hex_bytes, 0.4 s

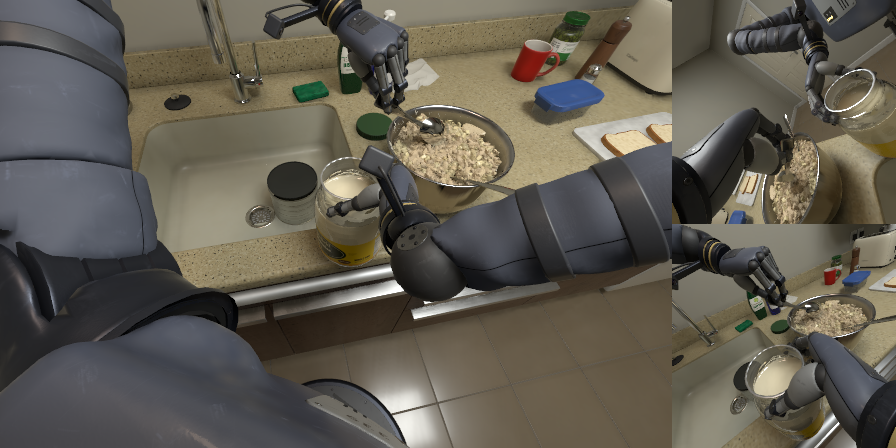R 29 353 315, -60 62 51, 63 -2 78, 89, tips 11 -7 124, 20 95 126, 4 99 125, -12 102 123, -27 92 108. L 87 289 448, 42 89 -17, -50 38 78, 0, tips 14 -40 123, 23 -52 125, 6 -51 125, -10 -43 56, -22 -42 51. Camera 1427, 0 82 57, 100 0 0

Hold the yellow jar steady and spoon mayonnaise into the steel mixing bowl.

8008008008008008003B5800800800800800800800800800800800800800800800800800800800800800FFF800800800800800800800800800800800800800800800
